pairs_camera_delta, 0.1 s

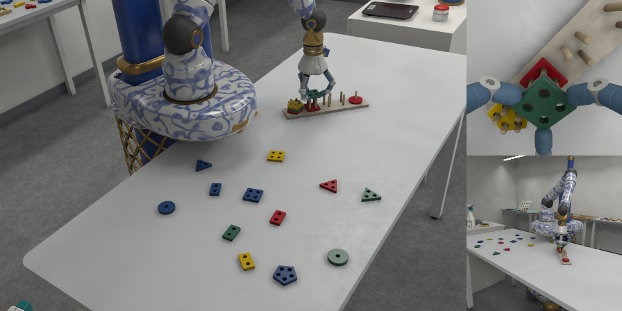R 255 -194 1596, 7 82 57, 42 49 -76, 47, tips 0 -31 134, 27 16 134, -28 15 134. Base. Camera 833, -7 -82 -57

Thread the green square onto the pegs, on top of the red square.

position x=+1 y=+4 z=+4 rotation rx=-0.1 ry=-0.8 rz=-0.6 grip=-15 thumb thumb_x=+0 thumb_y=+7 thumb_z=-3 index index_x=-11 index_y=-4 index_z=-5 middle middle_x=+11 middle_y=-6 middle_z=-5 | base forward=+0 left=+0 turn_left=+0.0
